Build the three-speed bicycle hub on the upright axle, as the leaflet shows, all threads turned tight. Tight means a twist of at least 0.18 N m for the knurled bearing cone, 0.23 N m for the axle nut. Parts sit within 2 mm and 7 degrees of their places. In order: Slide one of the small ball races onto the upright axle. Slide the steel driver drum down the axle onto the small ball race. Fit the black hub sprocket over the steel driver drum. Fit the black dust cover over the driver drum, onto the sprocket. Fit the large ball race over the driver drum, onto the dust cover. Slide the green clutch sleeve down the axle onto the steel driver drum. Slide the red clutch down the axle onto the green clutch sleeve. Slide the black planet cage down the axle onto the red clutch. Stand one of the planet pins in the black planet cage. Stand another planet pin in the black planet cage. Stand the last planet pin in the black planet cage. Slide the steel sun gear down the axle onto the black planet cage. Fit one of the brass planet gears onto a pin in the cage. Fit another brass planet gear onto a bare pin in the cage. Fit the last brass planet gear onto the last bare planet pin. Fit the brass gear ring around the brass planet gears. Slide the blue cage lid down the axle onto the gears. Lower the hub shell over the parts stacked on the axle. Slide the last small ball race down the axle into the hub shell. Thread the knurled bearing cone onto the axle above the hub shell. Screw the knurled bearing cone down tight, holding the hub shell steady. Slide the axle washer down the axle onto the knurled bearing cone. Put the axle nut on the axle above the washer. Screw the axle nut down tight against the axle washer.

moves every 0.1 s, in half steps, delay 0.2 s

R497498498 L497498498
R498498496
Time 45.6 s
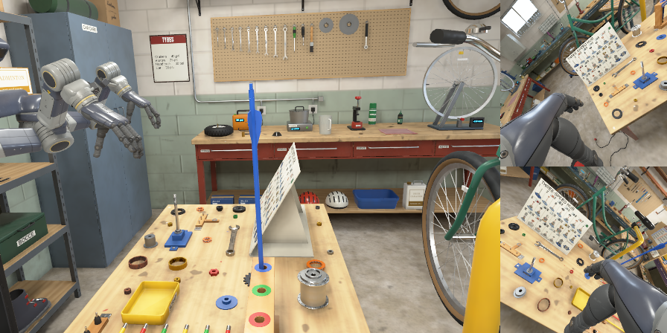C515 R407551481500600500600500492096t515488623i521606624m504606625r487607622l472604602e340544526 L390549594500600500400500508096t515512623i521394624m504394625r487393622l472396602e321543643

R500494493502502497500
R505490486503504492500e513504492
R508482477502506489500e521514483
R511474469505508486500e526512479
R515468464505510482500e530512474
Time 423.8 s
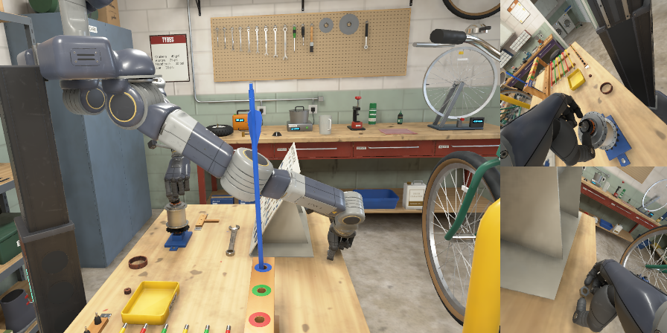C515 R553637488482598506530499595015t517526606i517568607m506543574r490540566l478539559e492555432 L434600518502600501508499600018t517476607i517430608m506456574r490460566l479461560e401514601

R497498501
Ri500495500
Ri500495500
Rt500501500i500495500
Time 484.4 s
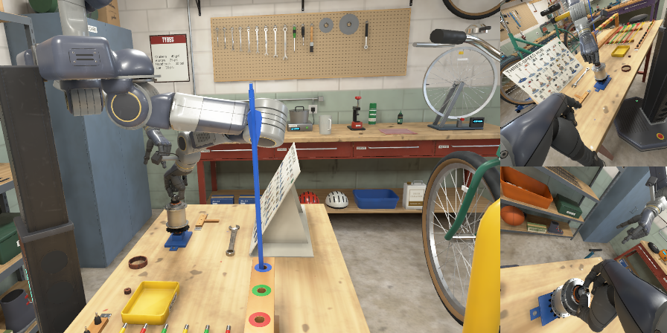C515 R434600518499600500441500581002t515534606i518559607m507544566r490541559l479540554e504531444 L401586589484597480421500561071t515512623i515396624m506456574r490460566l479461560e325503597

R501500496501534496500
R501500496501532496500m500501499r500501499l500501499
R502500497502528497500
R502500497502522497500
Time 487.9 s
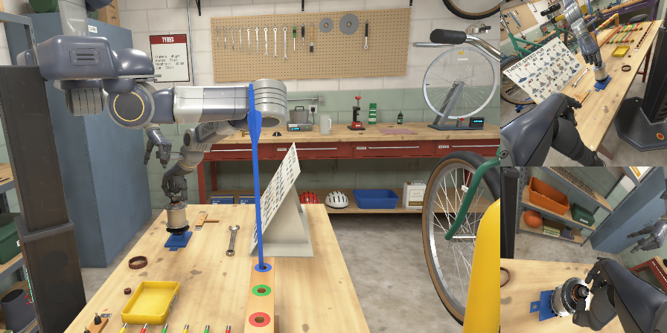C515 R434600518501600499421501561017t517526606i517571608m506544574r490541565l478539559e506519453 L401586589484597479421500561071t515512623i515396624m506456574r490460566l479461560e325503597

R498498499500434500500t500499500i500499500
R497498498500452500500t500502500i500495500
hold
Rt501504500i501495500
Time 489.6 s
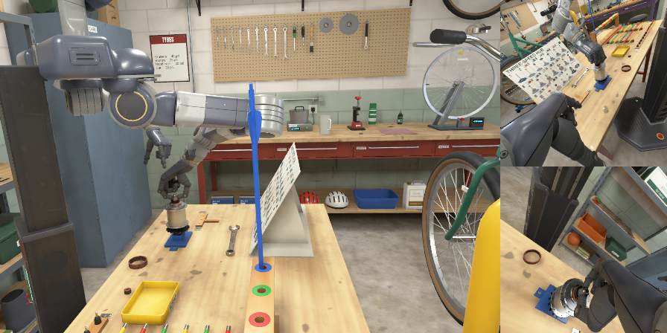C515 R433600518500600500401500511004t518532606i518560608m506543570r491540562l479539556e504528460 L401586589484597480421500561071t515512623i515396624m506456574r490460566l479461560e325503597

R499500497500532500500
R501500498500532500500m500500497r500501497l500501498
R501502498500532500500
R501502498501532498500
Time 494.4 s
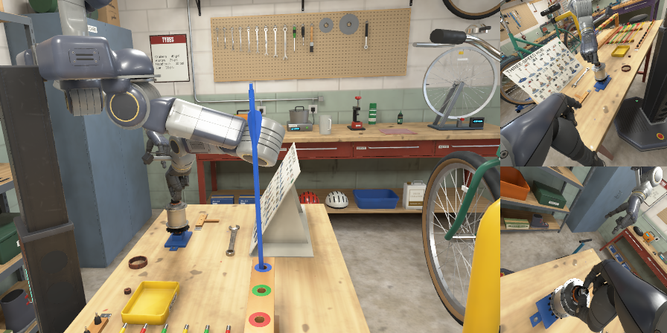C515 R434600518500600501460499591004t517533607i518560608m506545563r490542556l478542551e500541439 L401586589485597479421500561071t515512623i515396624m506456574r490460566l479461560e325503597

R501500496499516502500
hold
R501500496498502499500
hold
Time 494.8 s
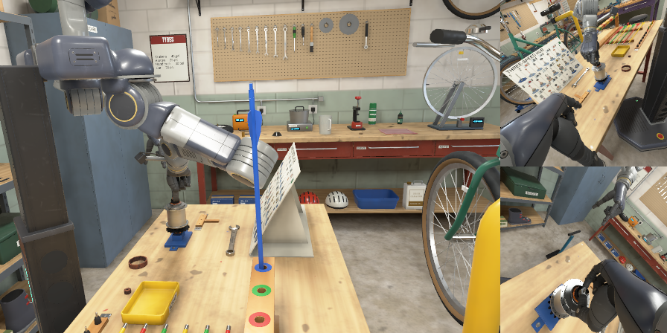C515 R434600518500600501477499597004t516533607i518560608m506545563r490542556l478542551e496550436 L401586589485597479421500561071t515512623i515396624m506456574r490460566l479461560e325503597

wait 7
Rt502516491i504482488
Rt501507497i502492496
Rt500499500i500501500
Rt500498500i500502500
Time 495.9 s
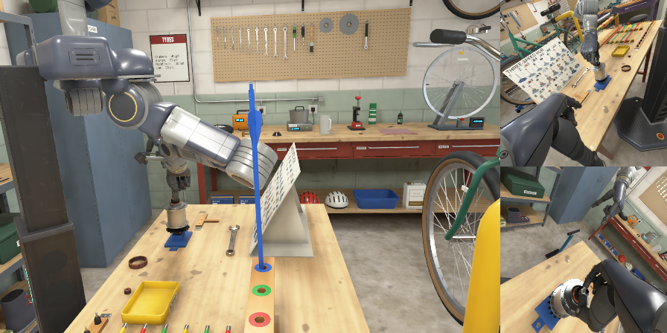C515 R434600518500600501478499598004t517533607i518560608m506545563r490542556l478542551e496551437 L401586589485597479421500561071t515512623i515396624m506456574r490460566l479461560e325503597

Rt500496500i499503500
Rt500495501i499504500
Rt500493501i499508499m500499504r500500503l500500502
Rt500496500m500500506r500499504l500499503
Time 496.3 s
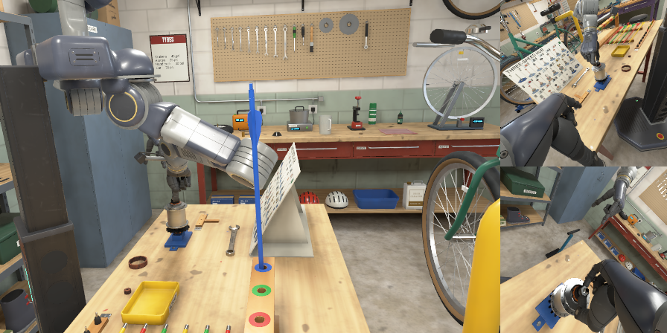C515 R434600518500600500478500598009t517530607i518562608m506545563r490542556l478542551e496551437 L401586589484597480421500561071t515512623i515396624m506456574r490460566l479461560e325503597

Rt500498499i499504500m500500506r500497504l501497504
R499500497m500500506r500498505l501498505
R499500497500498500500i500499500m500499505r500500504l500500503
R499500497500474500500m500499504r500500504l500500503
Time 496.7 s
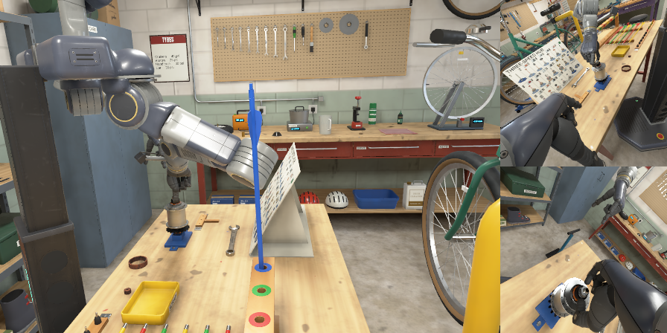C515 R434600518500600500478500598017t517525607i517569608m506545569r490540560l479540555e496551437 L401586589484597480421500561071t515512623i515396624m506456574r490460566l479461560e325503597

R497502498500444500500
R498500499500436500500r500500502l501499502
R500498500500440500500m500500501e536370565
R500498500501444503500r500500501
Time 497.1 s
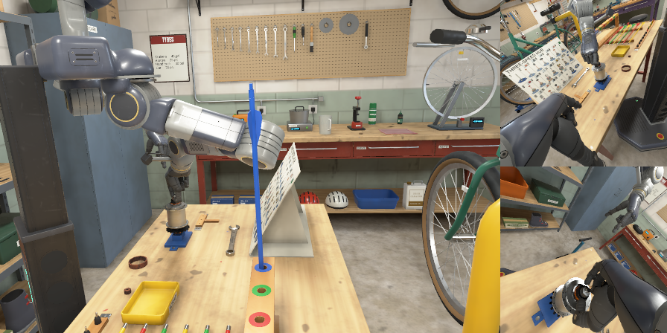C515 R434600518501600499448501585016t517525606i517569608m506544574r490540565l479539558e503534443 L401586589484597480421500561071t515512623i515396624m506456574r490460566l479461560e325503597

R499498502502446501500e506414562 Le502502501
R499498502501446498500e502490526
R498498499500444500500e496558502
R498498496501442503500
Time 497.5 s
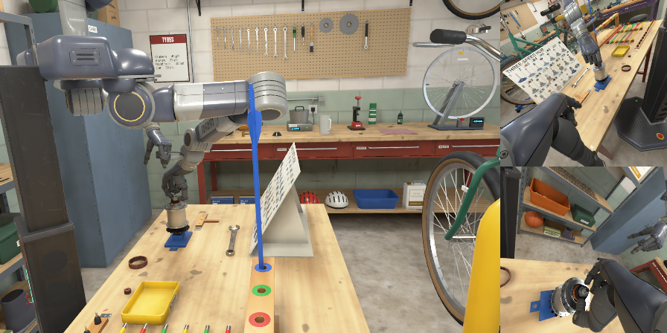C515 R434600519502600500417501556016t517525606i517569608m506544574r490540566l479539559e506518455 L401586589484597479421500561071t515512623i515396624m506456574r490460566l479461560e325503597

R498500496501432503500
R497500498500414500500
R496500499500400500500e484522591
R496500499500394500500
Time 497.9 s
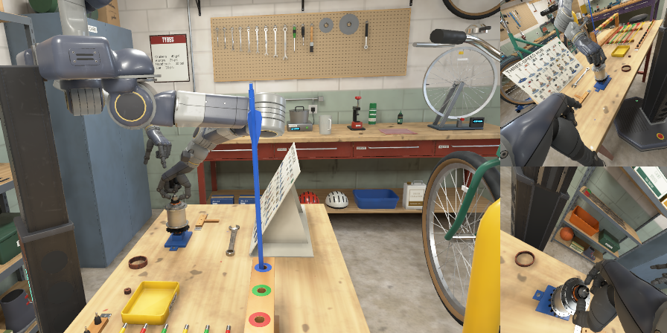C515 R434600518500600500401500515016t517525606i517569608m506544574r490540566l479539559e505527457 L401586589484597480421500561071t515512623i515396624m506456574r490460566l479461560e325503597

R497500498500400500500e469502602
R498500496500414500500
R498500496501438498500t501505500i501495500e475488565
R499500494501470498500
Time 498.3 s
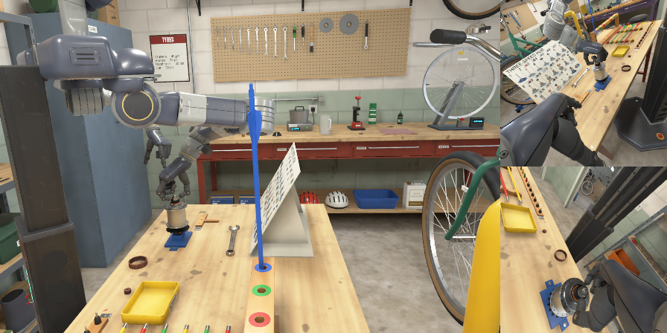C515 R433600519499600500423499437016t517525606i517569608m506544574r490540566l479539559e498530482 L401586589484597479421500561071t515512623i515396624m506456574r490460566l479461560e325503597

Ri501495500
Rt500502500i500495500
Rt500501500i500495500
Rt500502500i500495500
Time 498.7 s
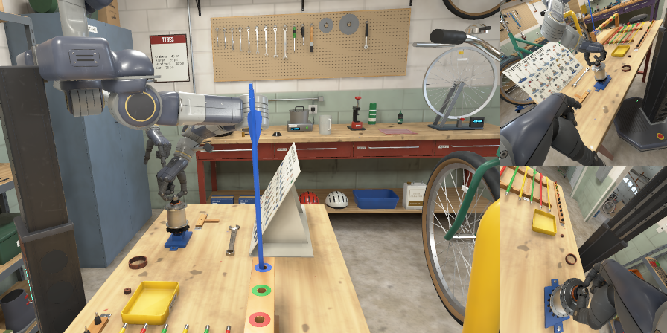C515 R433600518500600500432500427009t518530606i518564608m506544574r490540566l479539559e497529486 L401586589484597480421500561071t515512623i515396624m506456574r490460566l479461560e325504596

Rt500503500i500499500
Rt500502500
Rt500506497i501493497m500500499r500500499
Rt501513493i503486492m500500497r500500497l500500498
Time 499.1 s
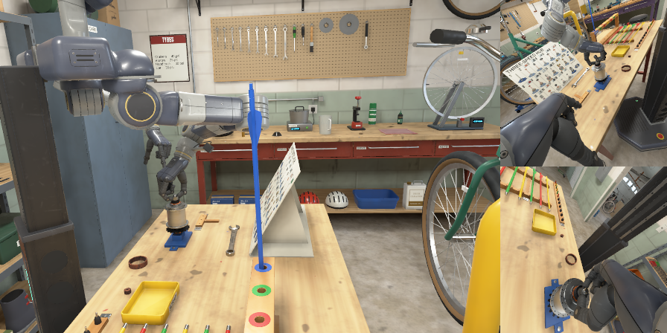C515 R433600518500600500432500427006t518531607i518561608m506544574r490540566l479539559e497529486 L401586589484597480421500561071t515512623i515396624m506456574r490460566l479461560e325504596

Rt502519488i504480487
Rm500500497r500500497l501500497
R499500497500504500500t502521488i504479487m500500497r500500497l501501497
R499500497500514500500m500500497
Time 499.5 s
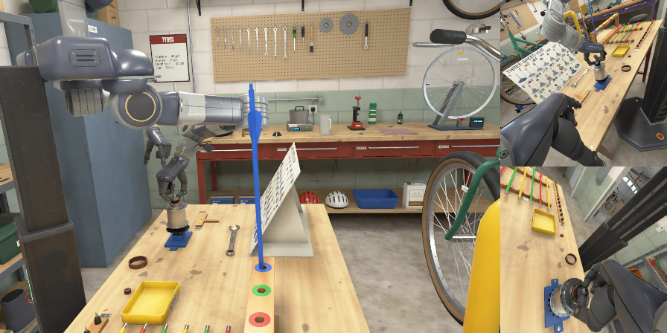C515 R433600518500600500432500427005t518532607i519560608m506544571r490540563l479539557e497529486 L401586589485597479421500561071t515512623i515396624m506456574r490460566l479461560e325504596

R499500497500524500500m500500497r500500497l500500498
R501500498500530500500m500500497r500500497l500500498
R501500498500534500500
R501500498500534500500m500500497r500501497l500501498e512500467
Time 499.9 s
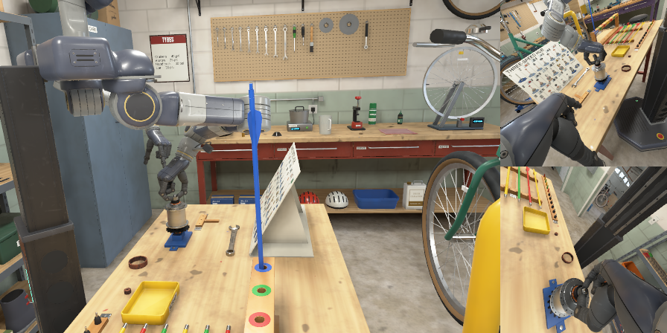C515 R433600518500600500421500439005t518532607i518560609m506544567r490540560l479539554e499530482 L401586589484597480421500561071t515512623i515396624m506456574r490460566l479461560e325504597

R501500498500534500500
R499500497500534500500m500500497
R499500497500534500500t502521487m500501498r499501499l500501499
R502500497500534500500e509500465
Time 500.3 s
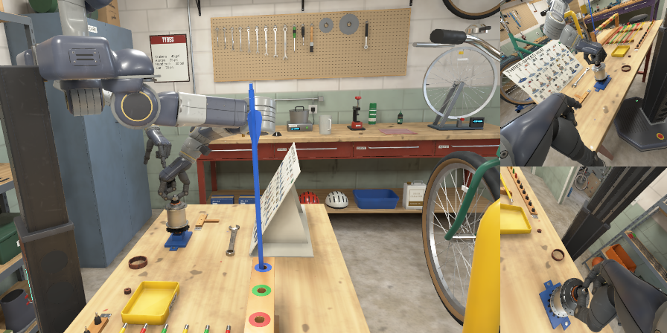C515 R433600519500600500409500459005t518532607i518560609m506544565r490541557l479540552e501530476 L401586589485597480421500561071t515512623i515396624m506456574r490460566l479461560e325503597

R502500497502534501500
R499500497502534501500i505479486r500502499l500501499
R501500496500532500500e506496470
R501500496500528500500
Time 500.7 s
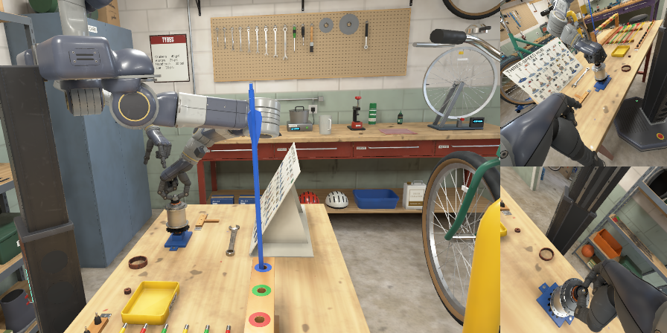C515 R433600519500600500401500484006t518532607i518560609m506545563r490542556l478541551e503530468 L401586589485597479421500561071t515512623i515396624m506456574r490460566l479461560e325503597

R499500497500520500500
hold
hold
hold
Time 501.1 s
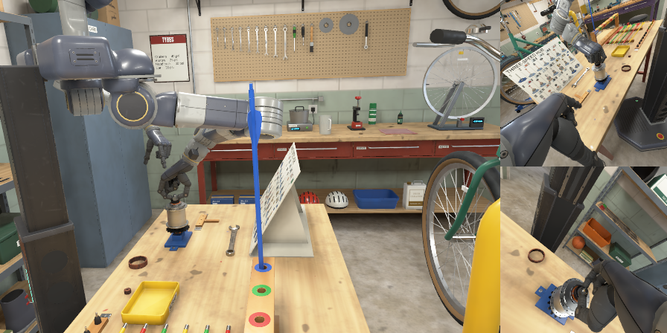C515 R433600519500600499400500502006t517532607i518560609m506545563r490543556l478542551e504530462 L401586589484597479421500561071t515512623i515396624m506456574r490460566l479461560e325503597

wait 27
R501500496501510498500t504522486i505478485
R501500496501516498500
R501500496500520500500t504523485i505478484e504490483
R501500496500524500500
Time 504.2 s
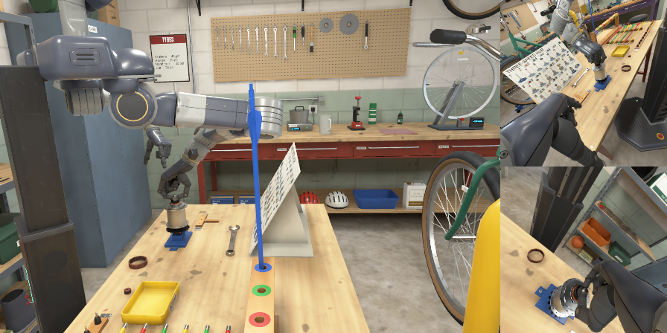C515 R433600519500600500400500504006t517532607i518560609m506545563r490543556l478542551e504529462 L401586589484597479421500561071t515512623i515396624m506456574r490460566l479461560e325503597

R501500496500524500500
R500500493502518501500
R500500493502510501500
hold
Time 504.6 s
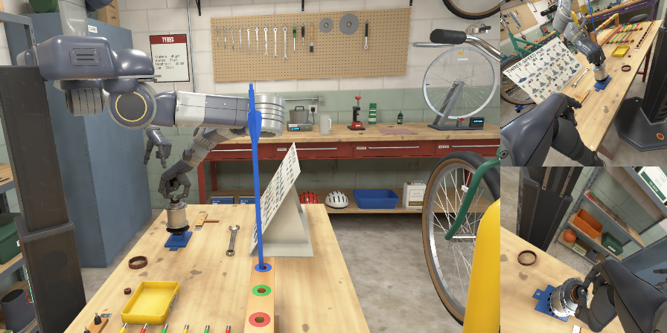C515 R434600519500600499402500520006t516532607i518560609m506545563r490543556l478542551e505528458 L401586589484597479421500561071t515512623i515396624m506456574r490460566l479461560e325504597

hold
hold
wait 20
Rt506523485
hold
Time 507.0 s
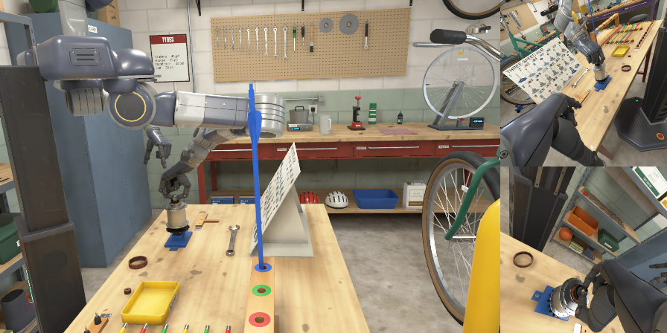C515 R434600519499600500403500524005t516532607i518560609m506545563r490543556l478542551e505528457 L401586589484597479421500561071t515512623i515396624m506456574r490460566l479461560e325503597

hold
R497500493
hold
hold
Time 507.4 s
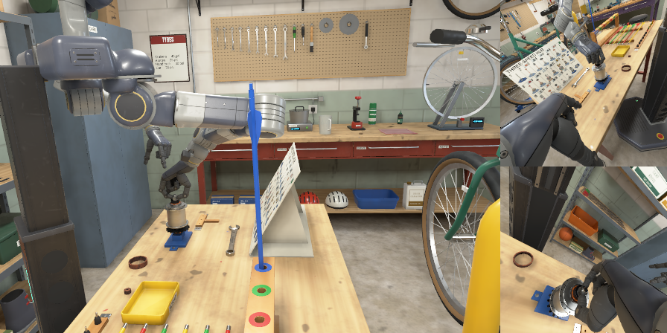C515 R434600519500600500403500524006t517532607i518560609m506545563r490543556l478542551e505528457 L401586589484597479421500561071t515512623i515396624m506456574r490460566l479461560e325503597

Rt504521487i504480486
Rt502510495i502490495
Rt500499500i500500501
Rt500498500i499502500
Rt501496501i499503500
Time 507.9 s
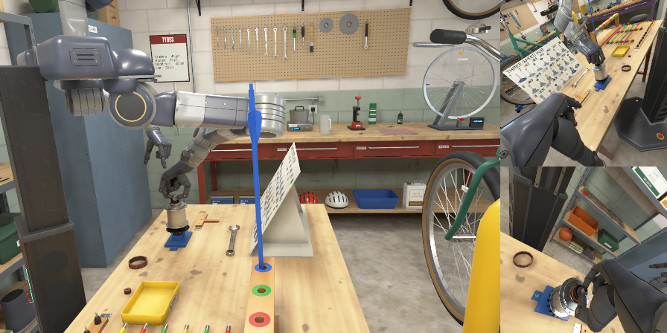C515 R434600519500600500403500524006t517532607i519560609m506545563r490543556l478542551e505528457 L401586589484597479421500561071t515512623i515396624m506456574r490460566l479461560e325503597

Rt501495501i499504500
Rt500493499i499508499m500499504r500499502l500499501
Rt500493499i499509499m500500506r500498506l501498505
Rt500496499i500505499m500500506r500499504l500498504
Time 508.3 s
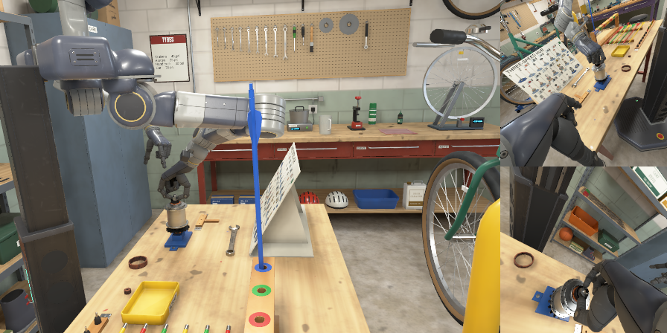C515 R433600518499600500403500524012t517528608i518564609m506545563r490543556l478542551e505528457 L401586589484597480421500561071t515512623i515396624m506456574r490460566l479461560e325503597

Rt500501500i500501500m500500506r500497504l501498504
Rt500503500i500498500m500499505r500498504l500499504
Rm500499504
Rl500501503
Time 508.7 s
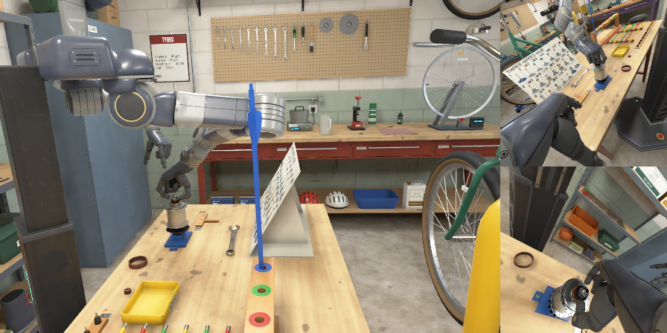C515 R433600518500600500403500524018t517524607i517570608m506544572r490540562l478539556e505528457 L401586589484597480421500561071t515512623i515396624m506456574r490460566l479461560e325504597

Rm500500501r500500502l501500502
hold
Rr500501501
Rr500501501
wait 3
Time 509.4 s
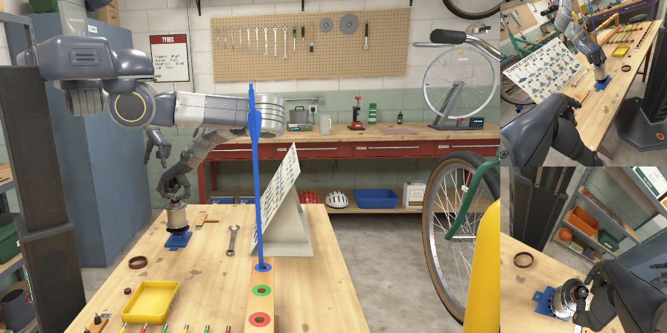C515 R433600519500600500403500524016t517525607i517569608m506543574r490540566l479539560e505528457 L401586589484597480421500561071t515512623i515396624m506456574r490460566l479461560e325504597

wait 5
R499500497501468498500
R499500497501434498500e491512559
R498500499500424500500
R497500498500428500500t501504500i501496500e484504574
R497498498500456500500t501505500i501495500
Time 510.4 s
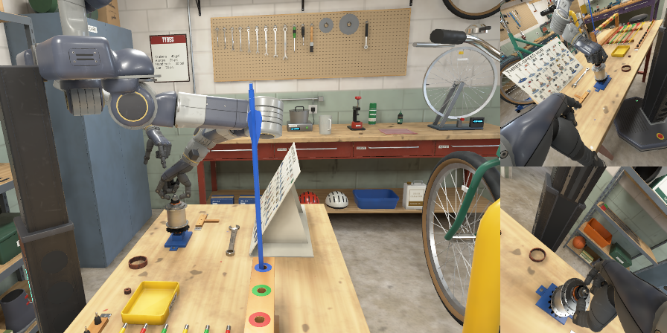C515 R434600518500600500400500493016t517525607i517569608m506543574r490540566l479539560e504529463 L401586589484597480421500561071t515512623i515396624m506456574r490460566l479461560e325503597

R499498497498486499500i501495500
R501500496i500495500
R501500496500500500500i500495500
Rt500502500i500495500
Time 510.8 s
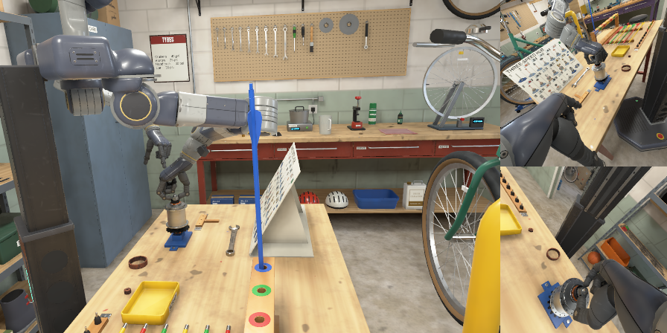C515 R433600519500600500406500466009t518530607i518564608m506543574r490540566l479539560e502530473 L401586589484597479421500561071t515512623i515396624m506456574r490460566l479461560e325503597

Rt500503500i501495500
Rt500500499i500499499
Rt501509495i502491495m500500499r500500499l500500499
Rt502518489i504483488m500500497r500500497l500500497
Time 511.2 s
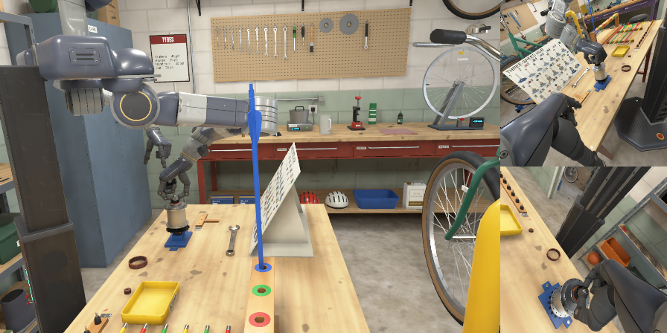C515 R433600518500600500406500466006t518531607i518560609m506543574r490540566l479539560e502530473 L401586589484597480421500561071t515512623i515396624m506456574r490460566l479461560e325503597

R499500497500502500500t503524486i505478484l501500497
R499500497500510500500m500500497r500500497
R499500497500518500500t502525485i505476483m500500497r500500497l501501497
R501500496500524500500m500500497
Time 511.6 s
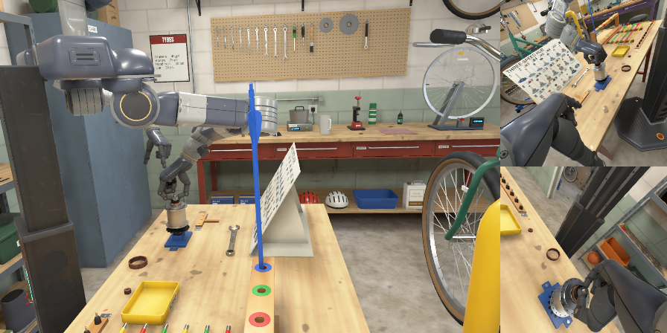C515 R433600519500600499405500467005t519532607i518560608m506543571r490540563l479539557e502530473 L401586589484597479421500561071t515512623i515396624m506456574r490460566l479461560e325503597

R501500496502528501500i505476483m500500497r500500497
R501500496500530500500i505476482m500500497r500500497l500500498e509492470
R501500496500532500500
R501500496500528500500m500500497r500501497l500500498
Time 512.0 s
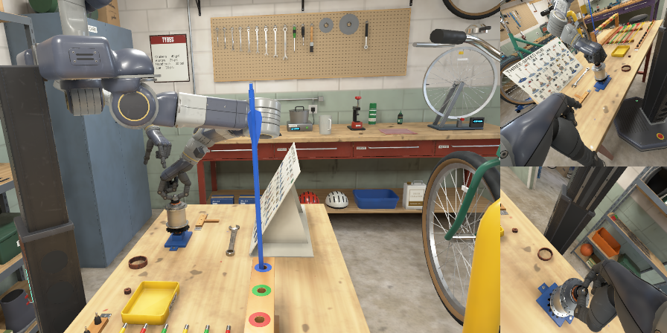C515 R433600519500600500401500486005t518532607i518560609m506544568r490540560l479540554e503530467 L401586589485597479421500561071t515512623i515396624m506456574r490460566l479461560e325503597

R501500496500522500500
R499500497500512500500
Rm500501498r499501499l500501499
hold
